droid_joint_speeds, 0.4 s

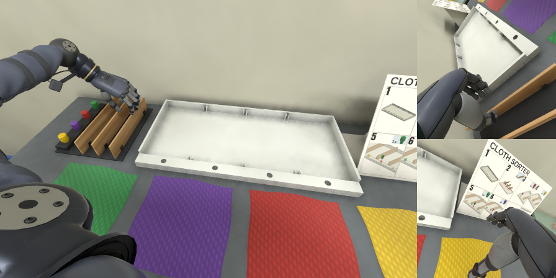R joints 64 53 -42 118 57 -98 48, 527 -246 189, 0 0 -100, 100 0 0, 96, tips 15 -12 123, 21 106 124, 4 106 125, -13 107 122, -28 104 102. L joints 55 92 -58 74 129 -77 -94, 429 578 102, 16 7 -98, -38 92 0, 35, tips 15 -23 124, 21 -72 125, 4 -73 125, -12 -74 122, -27 -75 109. Torso joints 592. Base. Head 32 46. Camera 119 43 519, 59 37 -72, 53 -85 0

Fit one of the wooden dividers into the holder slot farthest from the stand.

[0.00, 0.00, 0.00, 0.00, 0.00, 0.00, 0.00, 0.00, 0.000, 0.000, 0.000, 0.000, 0.000, 0.000, 0.000, 0.000, 0.000, 0.000, 0.000, 0.000, 0.000, 0.000, 0.000, -0.04, -0.01, -0.04, -0.02, 0.04, 0.06, -0.06, 0.70, 0.001, -0.021, -0.001, 0.000, 0.011, 0.000, 0.001, 0.008, 0.000, 0.000, 0.007, 0.000, 0.000, 0.007, 0.000, 0.000, 0.000, 0.000, 0.000, 0.00, 0.00]
